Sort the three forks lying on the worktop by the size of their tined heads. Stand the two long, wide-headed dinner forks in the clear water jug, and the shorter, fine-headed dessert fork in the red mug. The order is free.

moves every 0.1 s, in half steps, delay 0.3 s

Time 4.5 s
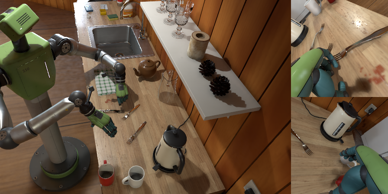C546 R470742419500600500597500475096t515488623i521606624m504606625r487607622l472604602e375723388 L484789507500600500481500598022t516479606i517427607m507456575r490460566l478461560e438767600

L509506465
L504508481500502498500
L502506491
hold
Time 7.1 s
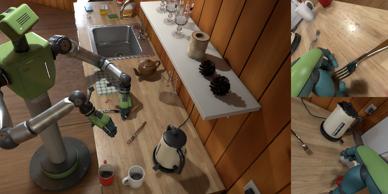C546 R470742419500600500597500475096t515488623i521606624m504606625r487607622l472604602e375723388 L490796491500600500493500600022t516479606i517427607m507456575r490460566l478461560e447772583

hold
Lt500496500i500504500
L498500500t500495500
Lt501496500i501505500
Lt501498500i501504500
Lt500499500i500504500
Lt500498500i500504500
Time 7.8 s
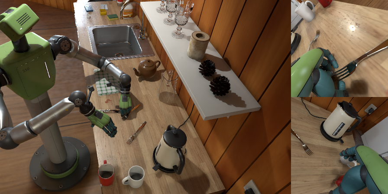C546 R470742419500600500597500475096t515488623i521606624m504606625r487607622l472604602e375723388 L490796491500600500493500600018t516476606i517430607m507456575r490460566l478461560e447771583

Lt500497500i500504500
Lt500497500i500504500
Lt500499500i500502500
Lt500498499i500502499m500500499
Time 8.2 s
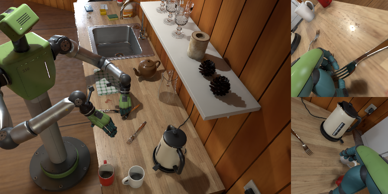C546 R470742419500600500597500475096t515488623i521606624m504606625r487607622l472604602e375723388 L490796491500600500493500600013t517474606i518435607m507456575r490460566l478461560e447771583

L500502500t501494497i501506497m500500497r500500497l501500498
L500504500t501491496i502509495
L500504500m500500497r500500497l501500497
L500504500t501491497i502510496m500500497r500500497l501500497
Lm500500497
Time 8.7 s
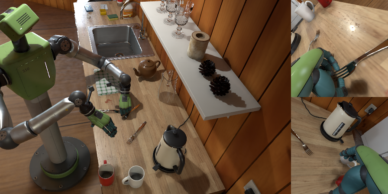C546 R470742419500600500597500475096t515488623i521606624m504606625r487607622l472604602e375723388 L490796491500600500493500600009t517471606i518437607m507456573r490460564l479461559e447771583

Lm500500497r500500497l500500498
Lm500500497r500500497l500500498
hold
Lm500500497r500499497l500499498
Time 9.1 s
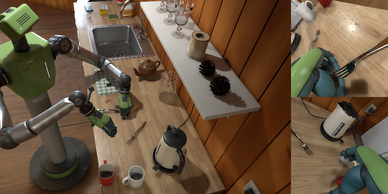C546 R470742419500600500597500475096t515488623i521606624m504606625r487607622l472604602e375723388 L490797491500600500493500600009t518470606i518437607m507456569r491460561l480461555e447771583

hold
Lm500500497
L500502500m500499498r499499499l500499499
L500496500
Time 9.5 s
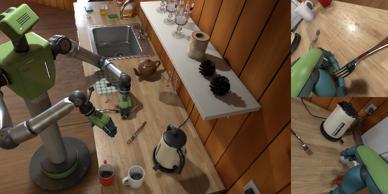C546 R470742419500600500597500475096t515488623i521606624m504606625r487607622l472604602e375723388 L490796491500600500493500600009t518470606i518437607m507456566r491460558l479460553e447771583

L500488500
L502482498r500498499l500499499
L503476497500500498500
L505468497501500494500t500490494
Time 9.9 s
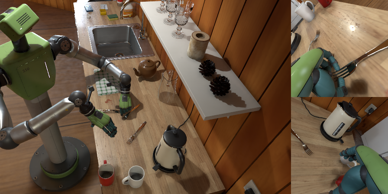C546 R470742419500600500597500475096t515488623i521606624m504606625r487607622l472604602e375723388 L490796491500600500493500600009t518470607i518438607m507455563r490459557l478459552e447771583

L507460496502502489500
L511450495504502483500
L515444494505502478500
L521436491506504474500
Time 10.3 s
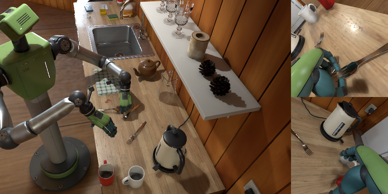C546 R470742419500600500597500475096t515488623i521606624m504606625r487607622l472604602e375723388 L491790491503600500493500600009t518470607i518438607m507455563r490457556l478458551e449770582

L526428490507504470500
L531422491507504468500
L535416492507502466500
L536418494509502465500
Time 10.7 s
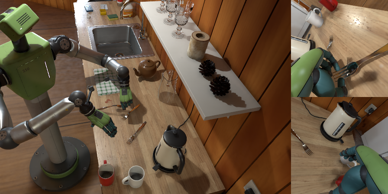C546 R470742419500600500597500475096t515488623i521606624m504606625r487607622l472604602e375723388 L495777489521598505495496600009t517470607i518438607m507455563r490457556l478458551e454765580

L538418495509502465500
L538416497509500465500
L541416501509500465500
L542416503509500465500
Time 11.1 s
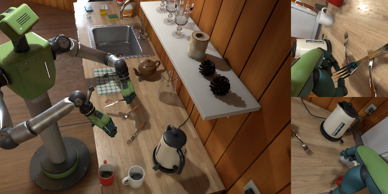C546 R470742419500600500597500475096t515488623i521606624m504606625r487607622l472604602e375723388 L504759488545589510496491599009t517470607i518438607m507455563r490457556l478458551e462757576

L541416507509498465500
L541416509510496465500
L542418513509496465500
L545414516508496463500t501490494i501508497
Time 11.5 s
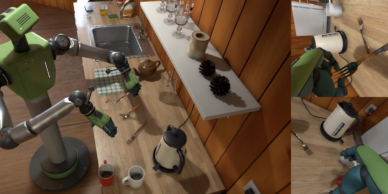C546 R470742419500600500597500475096t515488623i521606624m504606625r487607622l472604602e375723388 L514739489567573516492485599009t517470607i518438607m507455563r490457556l478458551e468749571

L545416518509496465500
L546418522509494465500
L547420528509492465500
L546422533509492467500
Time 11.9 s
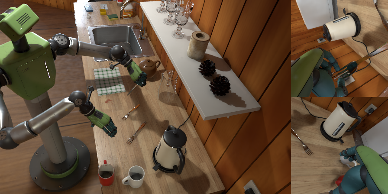C546 R470742419500600500597500475096t515488623i521606624m504606625r487607622l472604602e375723388 L524720493583551523484481597009t518470607i518438607m507455563r490457556l478458551e472741569

L549426536507492468500
L554430541507492466500
L558438548507490466500
L563450551507490468500
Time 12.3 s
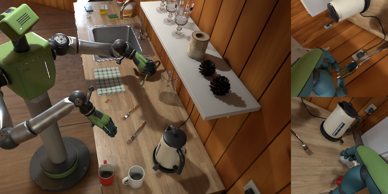C546 R470742419500600500597500475096t515488623i521606624m504606625r487607622l472604602e375723388 L534702500591528531474480594009t518470607i518438607m507455563r490457556l478458551e473734570

L567466552505490470500
L566488548503492479500
L556504539503496487500
L545512527
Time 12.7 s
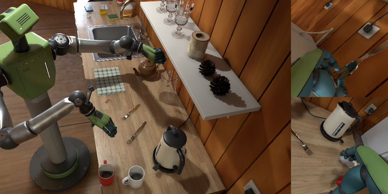C546 R470742419500600500597500475096t515488623i521606624m504606625r487607622l472604602e375723388 L548688511592503539462483591009t518470607i518438607m507455563r490457556l478458551e473730575

L533516517
L521514510
L512508506
L505504503
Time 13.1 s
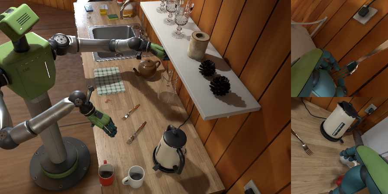C546 R470742419500600500597500475096t515488623i521606624m504606625r487607622l472604602e375723388 L559689519591495542458484589009t518470607i518438607m507455563r490457556l478458551e471731580

hold
hold
L501504504
L502508508498500500500
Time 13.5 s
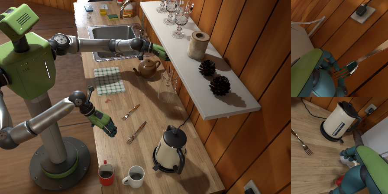C546 R470742419500600500597500475096t515488623i521606624m504606625r487607622l472604602e375723388 L561690520591495542458484589009t518470607i518438607m507455563r490457556l478458551e471731581

L505514511496498501500
L506518515495498503500
L508530517491498506500
L512540518490498509500
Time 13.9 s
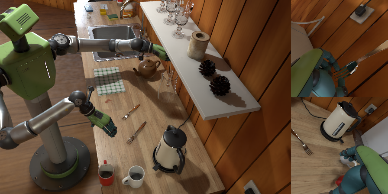C546 R470742419500600500597500475096t515488623i521606624m504606625r487607622l472604602e375723388 L561692521591496542458485590009t518470607i518438607m507455563r490457556l478458551e470732582

L515554521488498511500
L516564523487498513500
L515568521487498513500
L512570518487498513500
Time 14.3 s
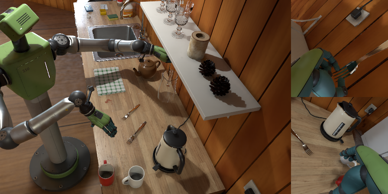C546 R470742419500600500597500475096t515488623i521606624m504606625r487607622l472604602e375723388 L564699525590503543457489590009t518470607i518438607m507455563r490457556l478458551e468733584

L510572518486498511500
L508572517488500511500t500489493i501508498
L505576513490500510500
L503572512490500509500
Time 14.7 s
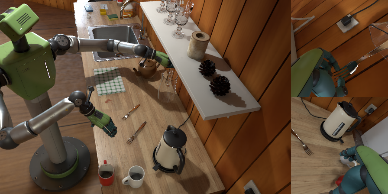C546 R470742419500600500597500475096t515488623i521606624m504606625r487607622l472604602e375723388 L566715529589516544457495590009t518470607i518438607m507455563r490457556l478458551e465737589

L502562508491500506500
L499554504495500505500
L498540502497500505500
L496530501
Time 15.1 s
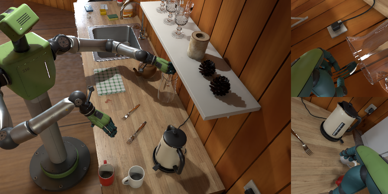C546 R470742419500600500597500475096t515488623i521606624m504606625r487607622l472604602e375723388 L567731532587526542457499590009t517470607i518437609m507455563r490457556l478458551e462740593

L496522501
L498514498
L500508500
hold
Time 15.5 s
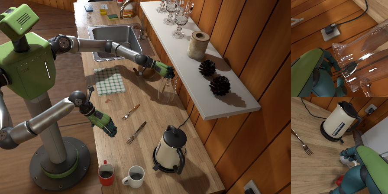C546 R470742419500600500597500475096t515488623i521606624m504606625r487607622l472604602e375723388 L567740533587529541457500590009t517470607i518437609m507455563r490457556l478458551e460743594

L500500500
hold
Lt501493497i501507497
Lt500497499i500503499
Lt500501500i500499500
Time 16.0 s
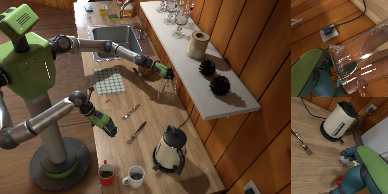C546 R470742419500600500597500475096t515488623i521606624m504606625r487607622l472604602e375723388 L567741533587529541457500590009t517470607i518437609m507455563r490457556l478458551e459744595

hold
Lt500502500i500498500
Lt500504500i500495500m500501502r500501502l500501501
Lt500504500m500501506r500502504l500502504
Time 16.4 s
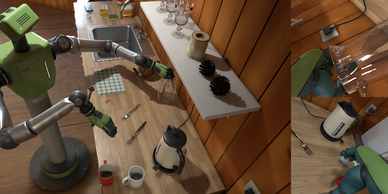C546 R470742419500600500597500475096t515488623i521606624m504606625r487607622l472604602e375723388 L567741533587529541457500590009t517470607i518437609m507455563r490457556l478458551e459744595

Li500497499r500503505l500501503
Lm500500506r500501506l501501505
Lm500500506r500501504
Lr500500504l500500503
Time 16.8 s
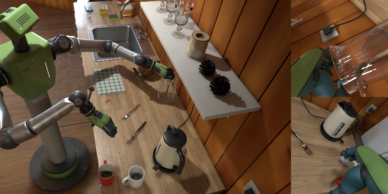C546 R470742419500600500597500475096t515488623i521606624m504606625r487607622l472604602e375723388 L567741533587529541457500590015t517474607i518432609m507456565r490458558l478459552e459744594

Ll500500502
Lr500500502l500500502
hold
Lr500500501
